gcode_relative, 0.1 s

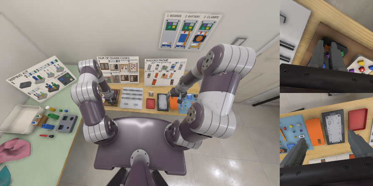R 335 -241 1050, 0 0 -100, 0 100 0, 94. L 368 293 852, 0 0 -100, -29 96 0, 17. Base. Camera 7 4 1705, 48 3 -88, 6 -100 0

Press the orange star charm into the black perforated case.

T2 G91 G1 X0.2 Y0.1 Z-3.3 A0.0 B0.0 C0.0 S0.3
